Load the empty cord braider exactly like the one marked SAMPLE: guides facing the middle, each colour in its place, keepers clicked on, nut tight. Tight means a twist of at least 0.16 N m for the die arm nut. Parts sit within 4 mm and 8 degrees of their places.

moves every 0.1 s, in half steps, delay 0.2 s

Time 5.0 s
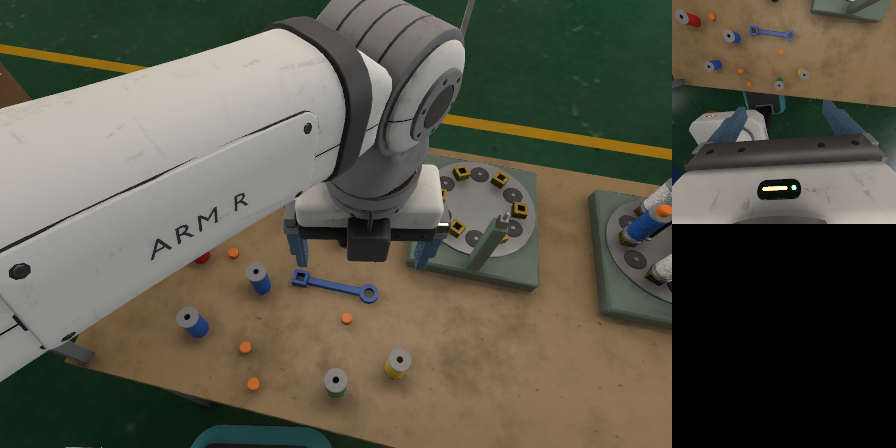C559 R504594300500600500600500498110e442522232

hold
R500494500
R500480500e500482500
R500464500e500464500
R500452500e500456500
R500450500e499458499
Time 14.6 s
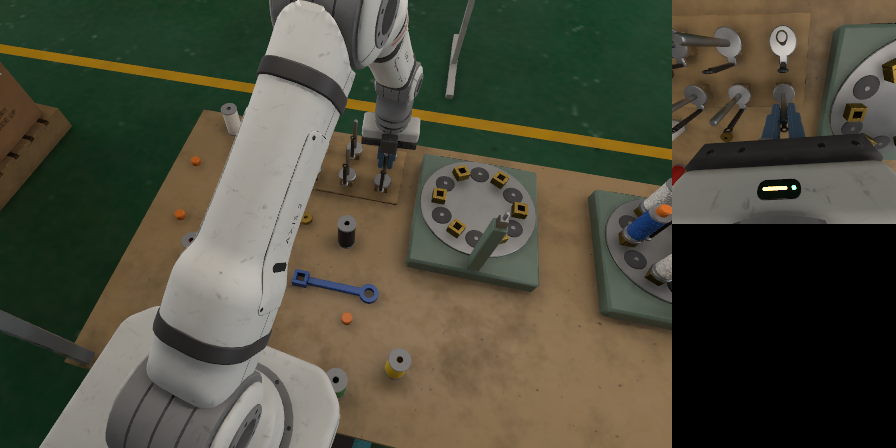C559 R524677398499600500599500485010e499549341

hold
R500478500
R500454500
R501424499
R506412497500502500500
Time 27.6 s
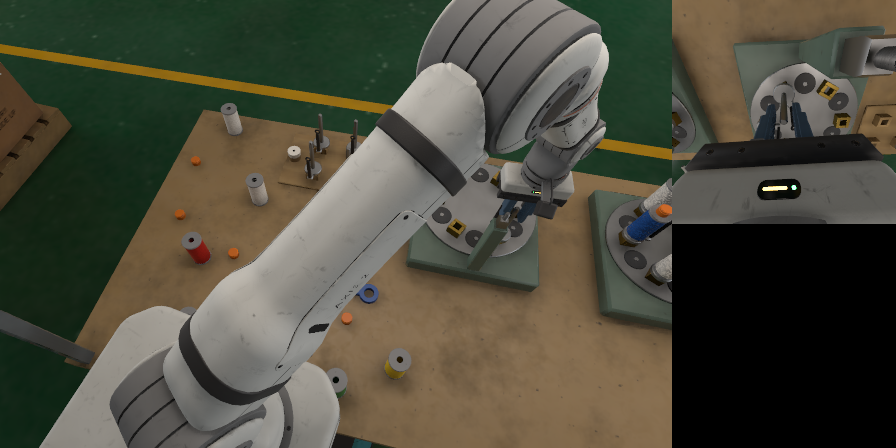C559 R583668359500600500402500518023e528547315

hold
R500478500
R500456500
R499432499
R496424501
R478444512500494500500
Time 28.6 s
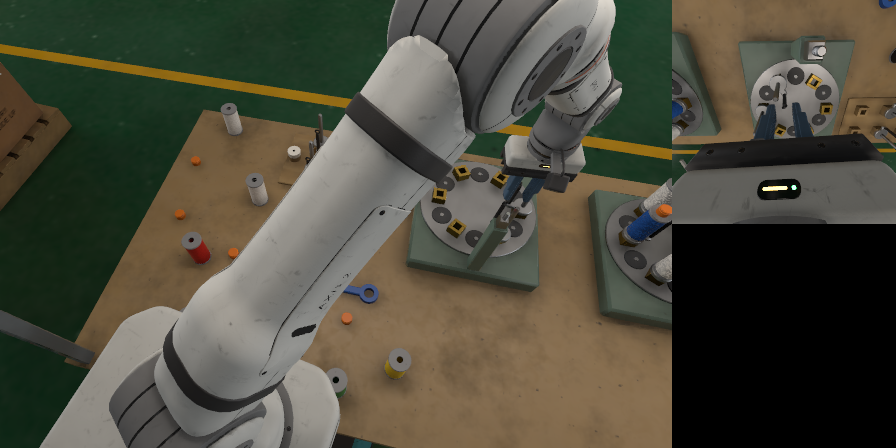C559 R578652361500600500401500513023e521537312

R388498561500470500500
R387500562501470501500
R387500562501470501500
R387500562500470500500
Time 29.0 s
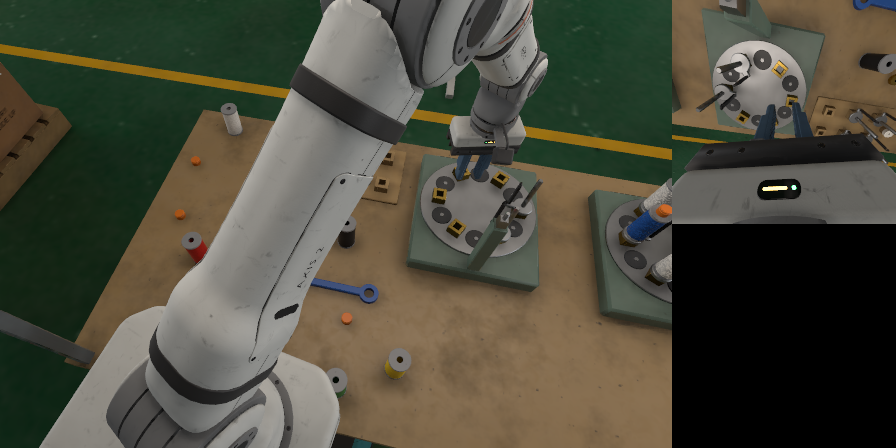C559 R556651373500600500400500494023e510533318

R387500562499470501500
R388506564500470503500
R389516563501470501500
R395538557501472501500
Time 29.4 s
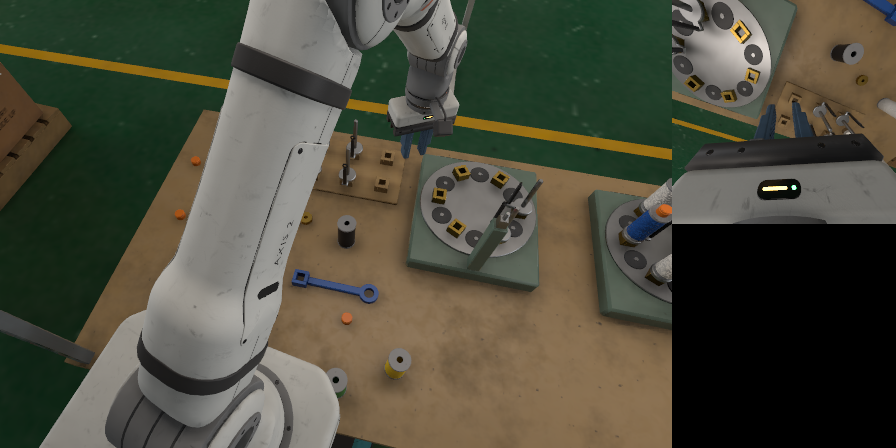C559 R531651387500600499404500471023e497532325

R406556551500476500500
R432554538500482500500
R458538525501488501500
R481518509
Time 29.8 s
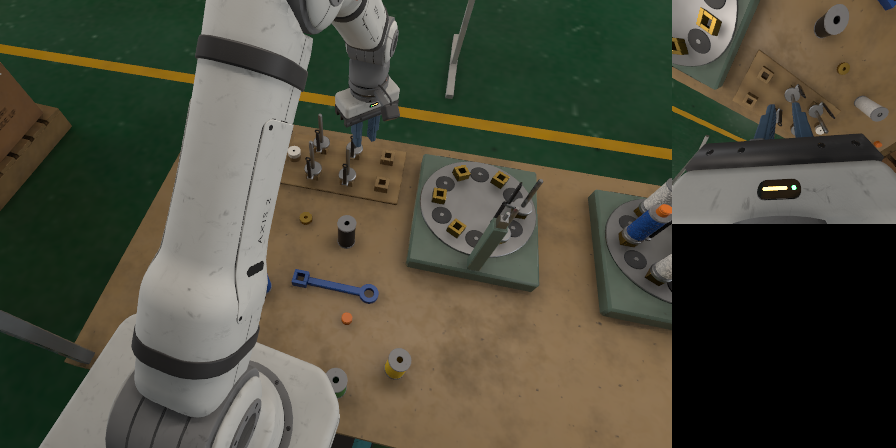C559 R509659399500600499412500452023e488537335

R494506503
hold
hold
R503514500
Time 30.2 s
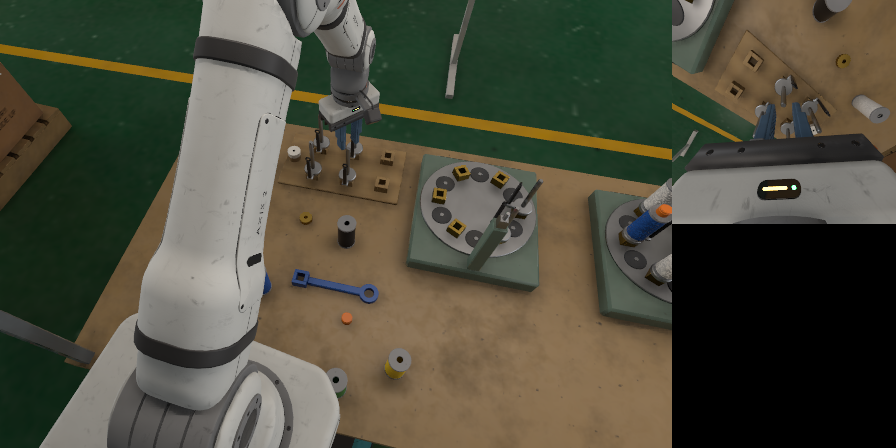C559 R503664403500600499415500448023e485540339

R503532500
R500548500
R500554500
R500542500
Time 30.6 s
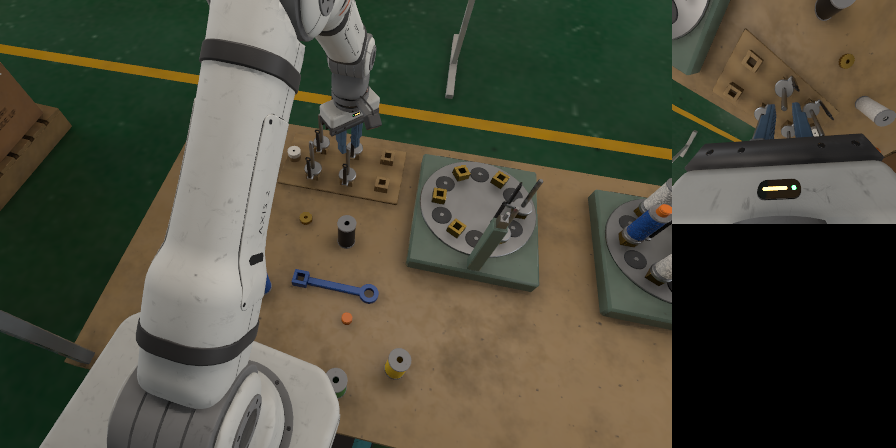C559 R503668403500600500415499448023e486542340

R500524500
hold
R499502499
R500500500500500500477
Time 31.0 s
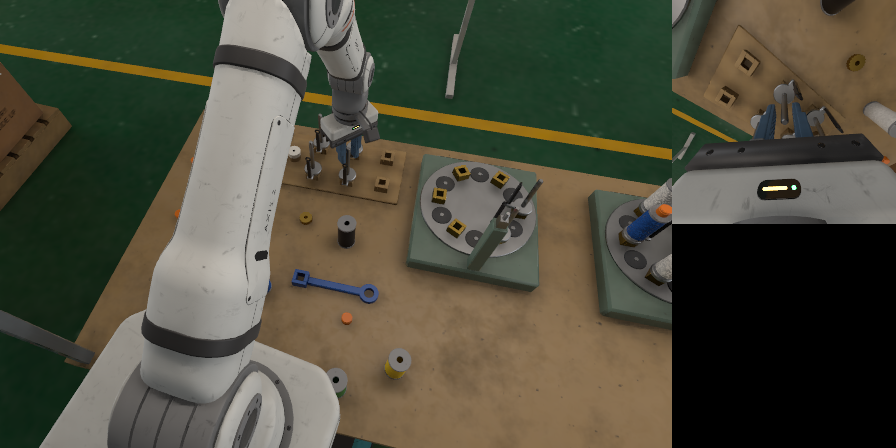C559 R503677403500600500415499448023e487548344

hold
hold
hold
hold
hold
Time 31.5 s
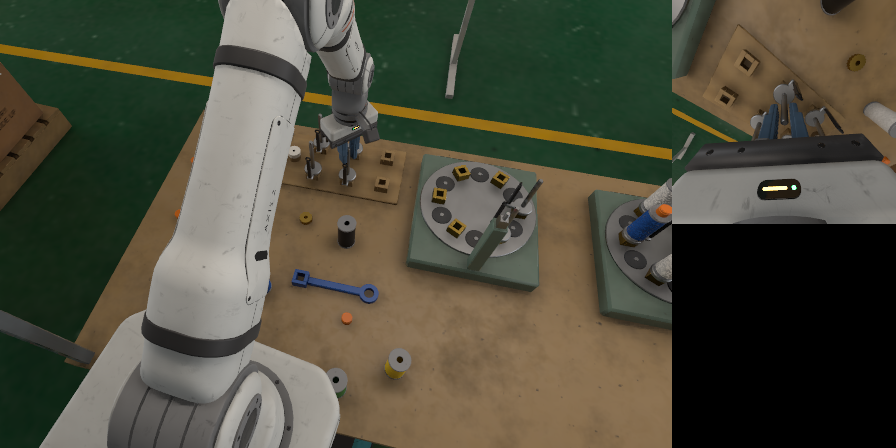C559 R503677403500600500415499448011e487548344

hold
hold
R500478500
R500452500
R500424497
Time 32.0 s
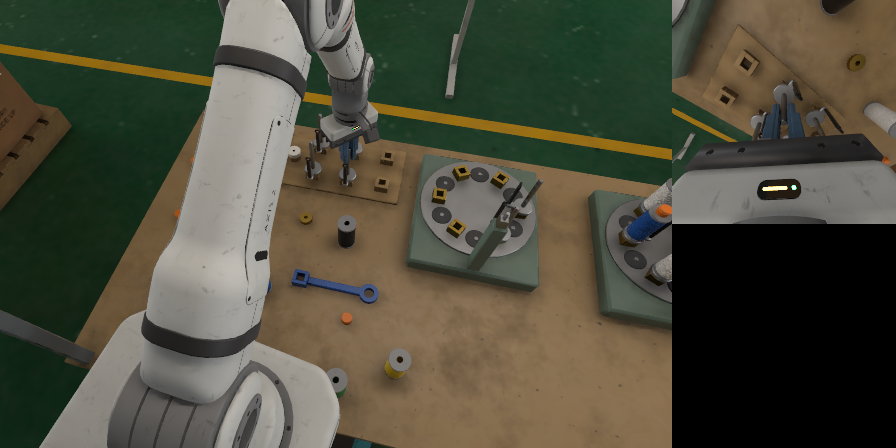C559 R503677403500600499415499448009e487548344

R506408497
R524414497500504500500
R547432495500508500500
R578462494500514500500
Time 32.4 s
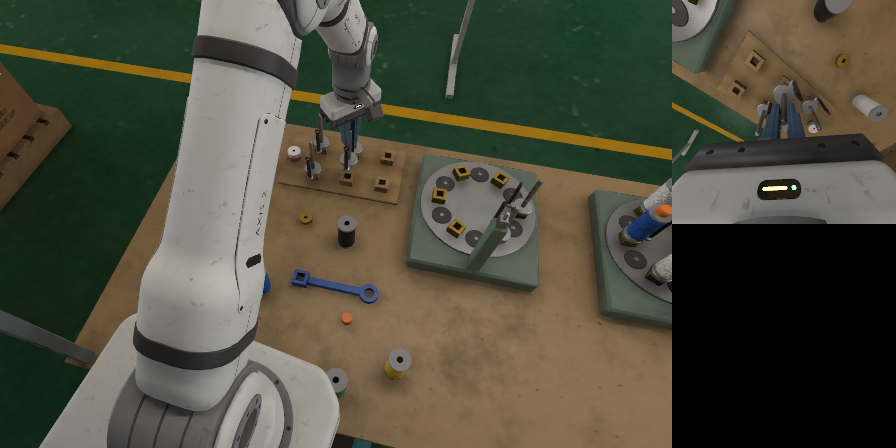C559 R504660403500600500415500448009e485539338

R605488491500518500500
R621500490500520500500
R625500489500520500500
R625498489499520499500
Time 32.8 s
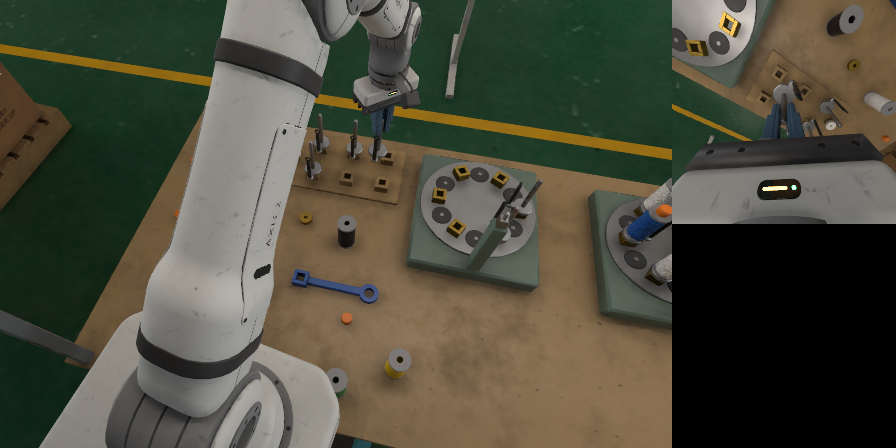C559 R522653401499600500409499458009e492537333

R624500488499520499500
R625500489501522499500
R625500489501522499500
R622498489501520499500
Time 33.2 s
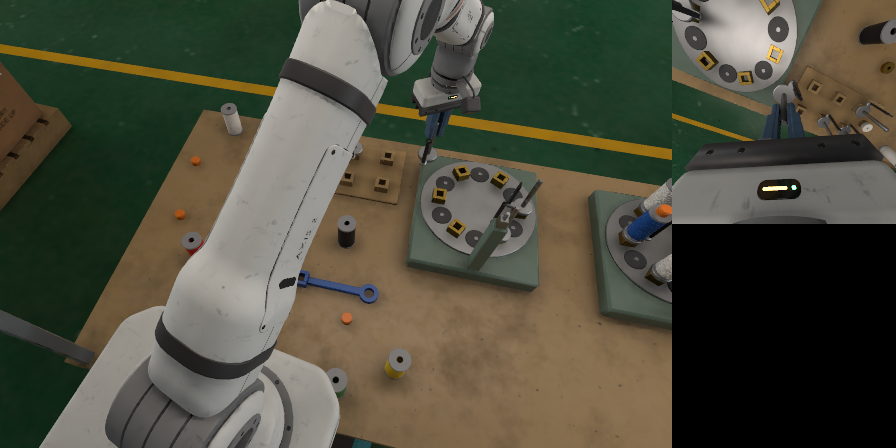C559 R546653399499600499405499470009e506544333

R622502489499520499500
R615516490499520499500
R604532489501518499500
R575534494501512499500
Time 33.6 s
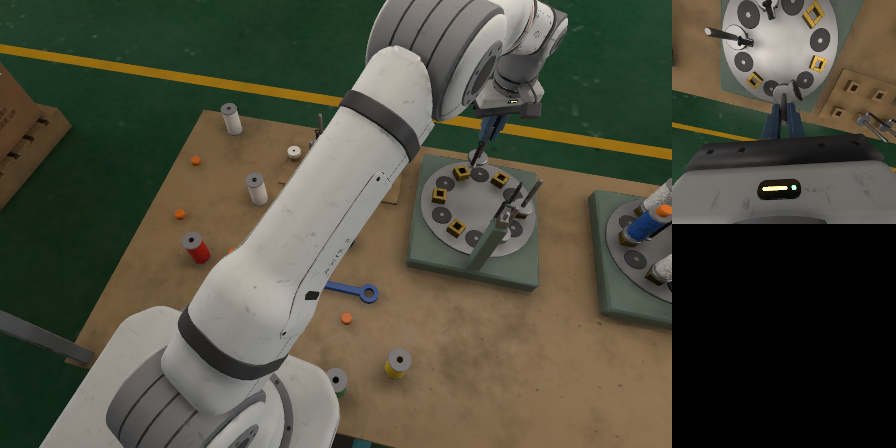C559 R573653397499600500401499486009e520555332

R545528497500508500500
R518516499
R506506500
R500498500501500499500
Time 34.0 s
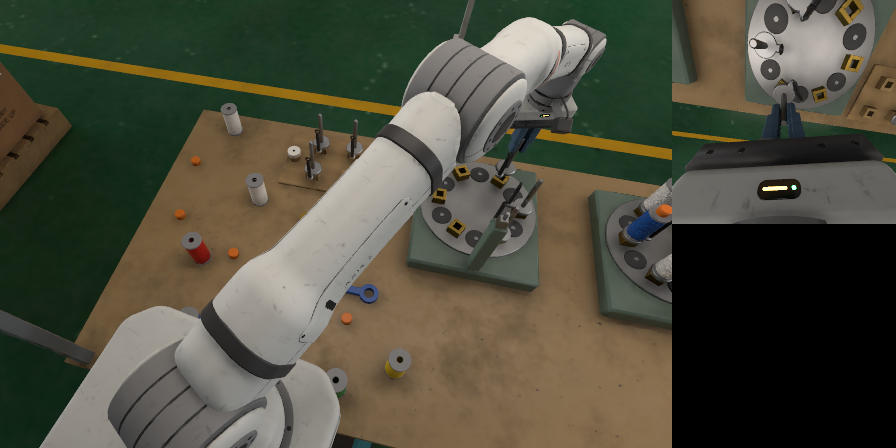C559 R590661395499600500400499496009e530570332

hold
hold
R500502500
R500506500
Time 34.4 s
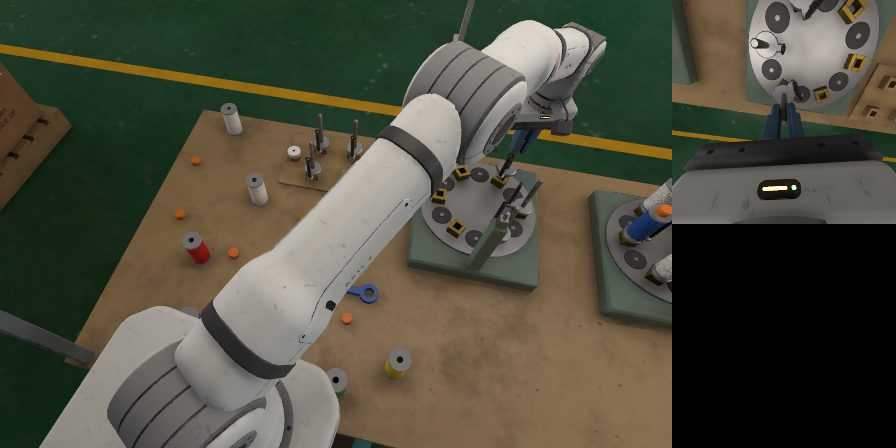C559 R591661395499600500400499496009e530571332

R500520500
R500530500
R500530500
R500520500
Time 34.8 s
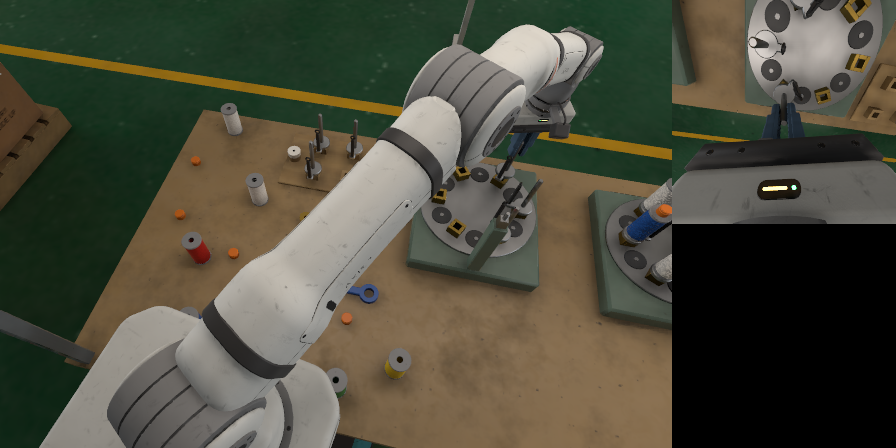C559 R591663396499600500400499496009e530572332

hold
R500502500
hold
hold
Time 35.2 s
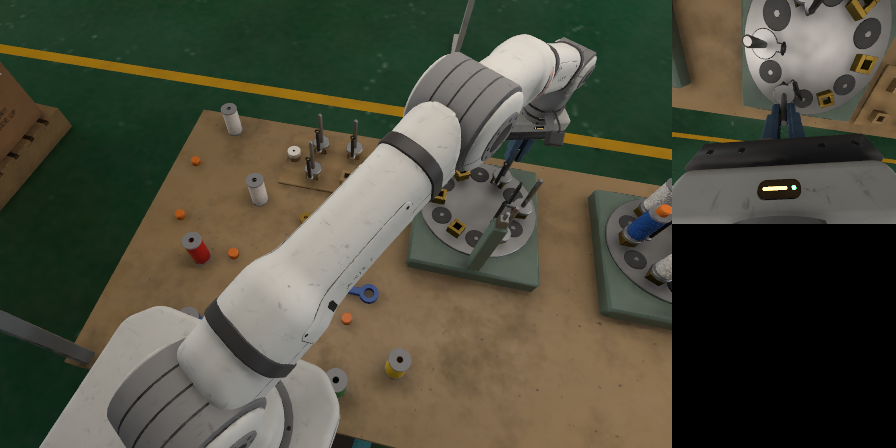C559 R591668396499600500400499496009e531575333

R500502500500500500514
hold
hold
hold
hold
